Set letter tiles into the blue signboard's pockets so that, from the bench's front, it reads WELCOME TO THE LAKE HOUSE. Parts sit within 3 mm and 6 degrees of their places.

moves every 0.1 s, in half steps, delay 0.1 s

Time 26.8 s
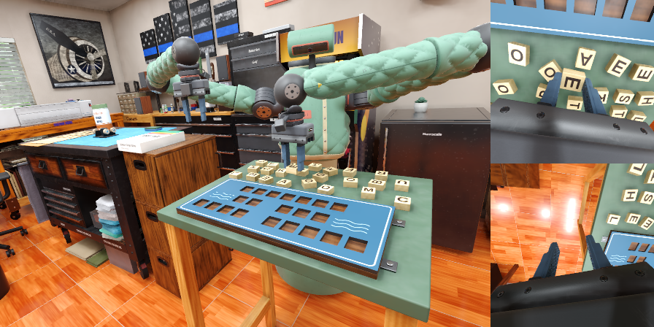C518 R462530462500600500596500472046e397483570 L531563417500600500433500574035e657494425

R611550471500514500500e530452413 L507498431500554500500e489528491
R611550471498514499500e536454404 L507498431500554500500e488526492
R611548471498516499500e540458400 L507496431497554501500e485526494
R613548471498516499500e548460392 L507496431497554501500e484526493
R614550470499516497500e555464386 L507496429500556500500e481526494
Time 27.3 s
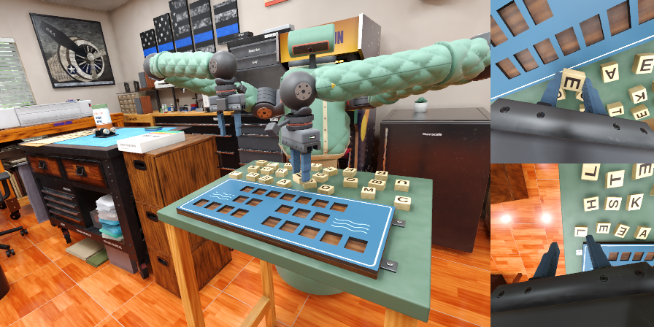C518 R491544454499600500591501458046e408470546 L532563398500600500477500597035e656500424

R613550471499514497500e560468384 L507498431500556500500e476524496
R614550470500514500500e566474381 L506496428499556502500
R614550470500516500500e573480379 L507496429497554501500
R614550470498516499500e579486382 L507498429498554499500
R611548471498514499500e581494387 L506502433498554499500
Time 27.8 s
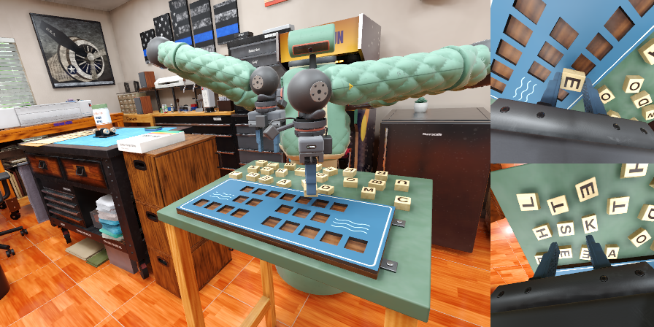C518 R521559446499600501584501446046e426461517 L534563378500600500528500596035e652503423

R601544475498512499500e579500397 L505504439500548500500
R583536480498512499500e568506416 L505504450499540502500
R557522486498508499500e546510441 L504504467497528501500
R536512492e529512460 L502502481498518499500
R517502497499502497500e512512477 L501500494
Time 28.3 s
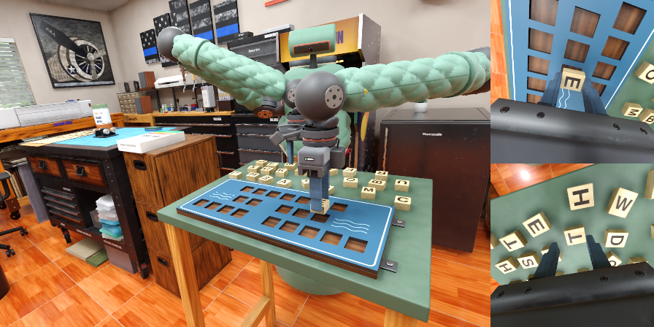C518 R540568440499600500579501439046e441460499 L534565366500600500557500582035e648507422

hold
R501498503500500500500
R501498503
R502498501
R500506500 L503504503499500502500
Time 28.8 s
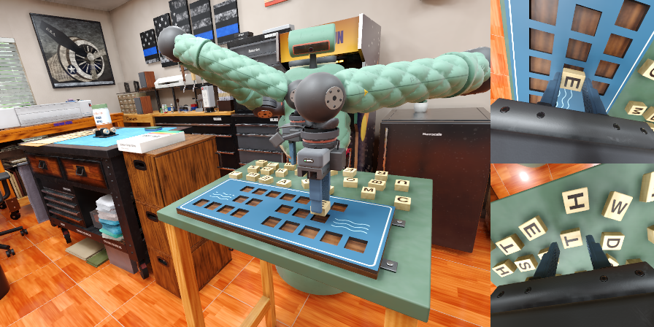C518 R541568440500600500579500439046e442460499 L534566365501600500558500582035e648507422

R499514502 L501512503
R500518504 L502518501
R501518503 L502516501
R502514501 L502512501
R502510501499500502478 L503508503500500500511
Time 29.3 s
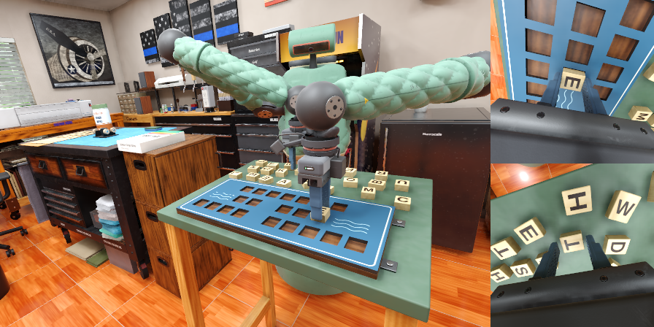C518 R540573440500600500579500439046e442462497 L534570365500600500558500582035e648509422

L503504503
hold
R501498503
R501496503 L501494503
R501484503 L501482503
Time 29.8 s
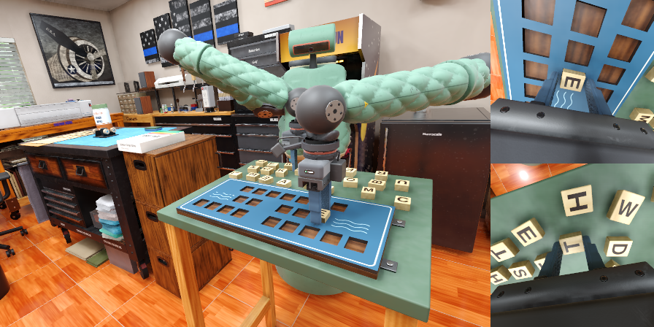C518 R540573440499600500579501439035e442462497 L534571366500600500558500582046e648510422

R503468499500502500500 L504470502
R498458490500508500500e502492505 L512470503
R493454475500518500500e505490504 L522476505
R484464451500534500500e509496495 L542486510
R476476426500552500500e516500483 L562494514e549502504
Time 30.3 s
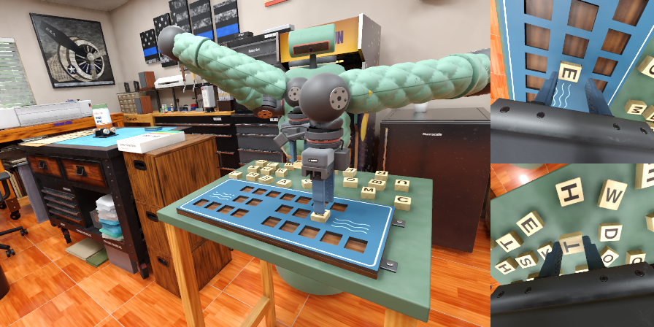C518 R538564435500600500570500428035e442458499 L539565367500600500558500582046e653507422

R466488404500568500500e526504472 L580498518e567504508
R462494389499578502500e531508464 L590498520500498500500e577508510
R458496383497582501500e518538453 L595498522e582510512
R455498379497586501500e517550446 L597496523e584510518
R454502381497586501500 L594498524502498501500e579508520
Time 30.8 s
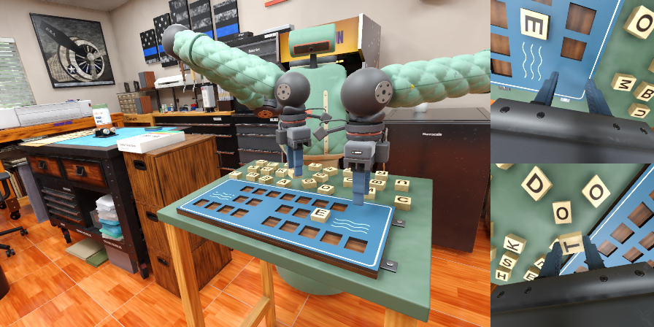C518 R527563405500600501505501400035e447462492 L562566372500600499557501582046e677507426

R457502385497582501500e528554442 L592500523
R464502399497572501500e522558444 L583502519
R465506412500562500500e530546448 L569504517
R476508441499544502500 L546508514
R486504468497526501500 L527504508
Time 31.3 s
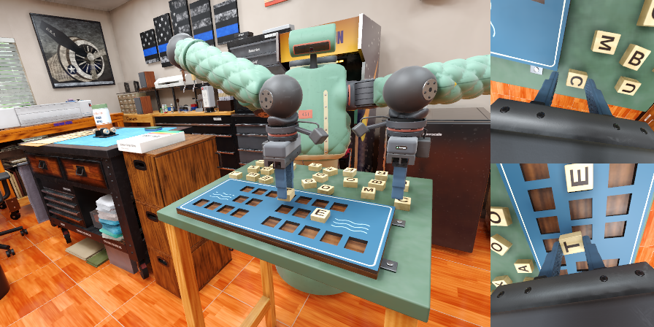C518 R518565380500600501447501415035e454469482 L582567376499600500556501583046e696507433

R492502488497512501500 L512500508
R496500498
hold
hold
hold
L499496502
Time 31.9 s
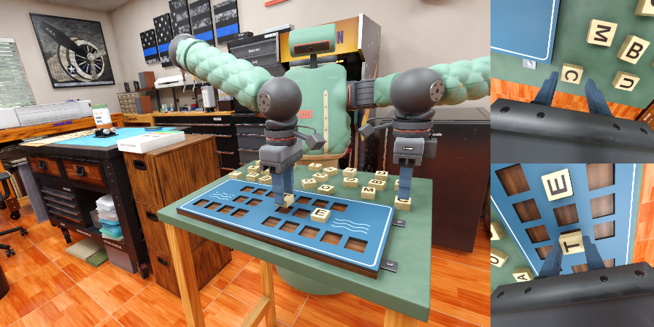C518 R517566377499600500442500418035e455470481 L584568377500600500556500583046e697507433

R498494504 L497496501
R498494505 L495494502
R498494505
hold
hold
R498506504 L499508502
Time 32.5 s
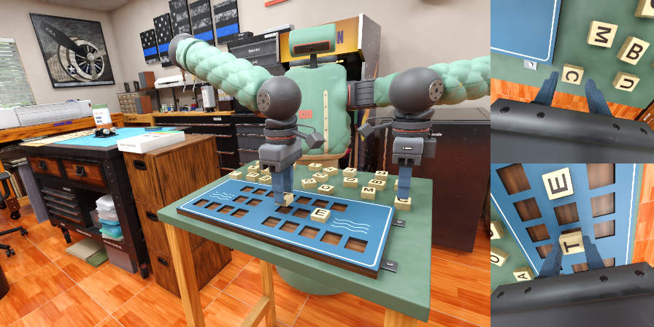C518 R517565378499600500442500418035e454470482 L583567376500600500556500583046e697507433

R497516503 L499516502500498500500
R497520503 L499520502
R498518504 L499518502
R498512504 L498514504
R499508502499500497510 L498508504498500499478
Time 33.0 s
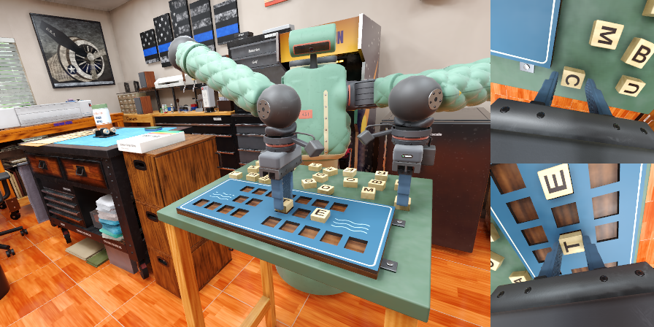C518 R517570378499600500442500418035e454472481 L583572376500600500556500583046e697510433

R499502502499500497508 L499502502
R498500504500500500500
hold
hold
hold
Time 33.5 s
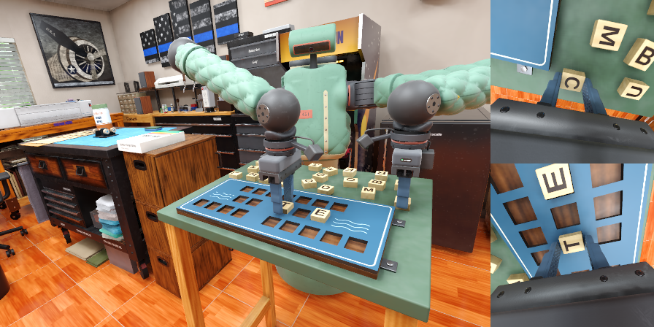C518 R517571378500600500442500418043e453473481 L583574376500600500556500583035e697510433

R499494502 L498494504
R499482502 L498482504
R498470504500498500500 L497468503
R495470515500492500500 L489458504
R493476530500484500500 L479456508
R488486556500468500500e473502521 L459464514
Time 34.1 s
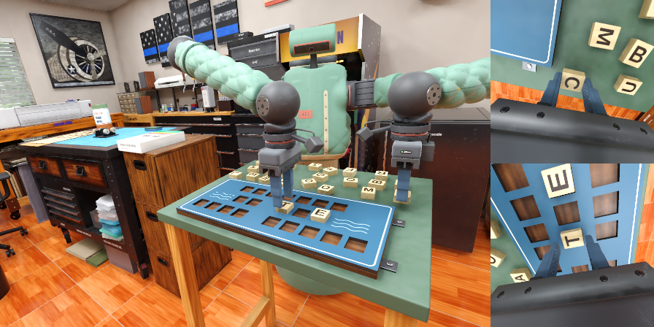C518 R517566380500600500446500416043e451470483 L582567377500600500556500583035e695508432

R484494580500452500500e456502535 L437474518e442490479
R478498604500438500500e437508549 L419486525500502500500e426494474
R475496620500428500500e428512560 L407492527e416500472
R475498631501422498500e424518567 L402498529500502500500e409506473
R476496629501420498500e428522569 L402498529e408506475
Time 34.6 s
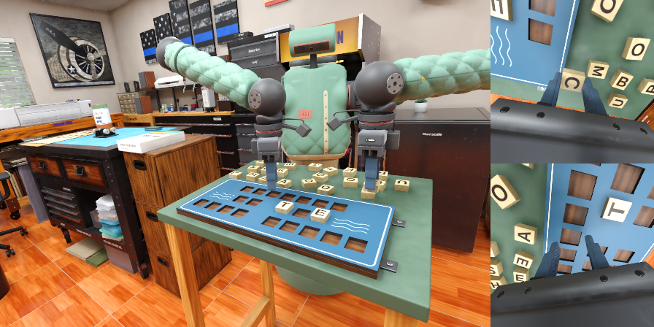C518 R512565405499600499496499400043e433469501 L562563382500600500556500583035e679504427

R477498632502420501500e429526571 L399498530e406506476
R476498629502422501500e433528571 L402498529e405506482
R476500627502422501500e436530575 L405498528499502502500e404508484
R477500630502420501500e437534577 L405500528e403510487
R482502615502430501500e448534567 L417504524e413512490
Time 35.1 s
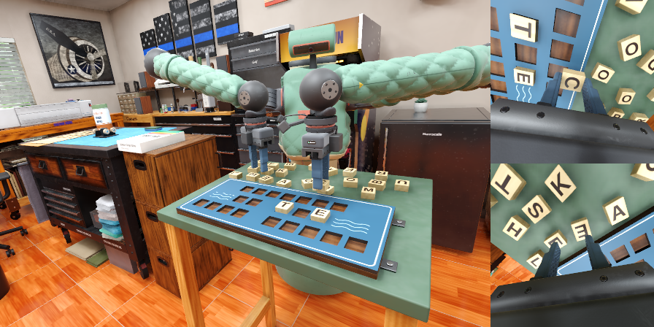C518 R505566439500600499564499423043e414475524 L535563389500600500557500582035e655504423

R486506595502444501500e458532556 L432506520
R492508567502460501500e474526534 L455506513
R496504540502476501500e486518518 L475504507
R501500518502488501500 L491502505
hold
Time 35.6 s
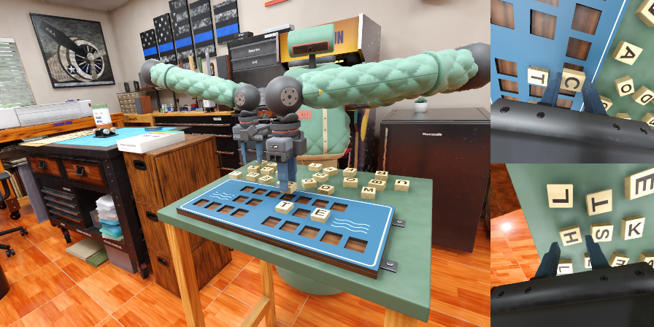C518 R501567458500600499589500455043e407480535 L521565393500600500557501582035e645505423

hold
hold
hold
hold
R504498500 L506496501
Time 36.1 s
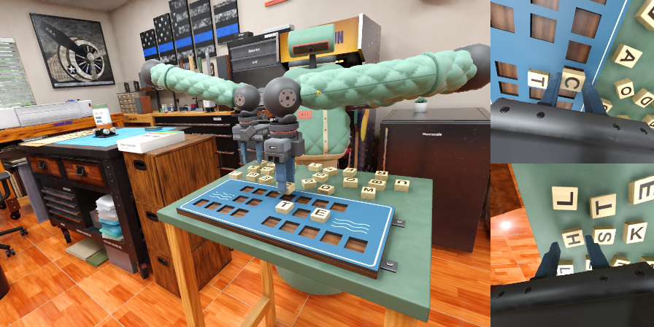C518 R501568458500600500589500455043e407480535 L521565393500600500557501582035e645505422

hold
R504496500
hold
hold
R502506501 L501506503
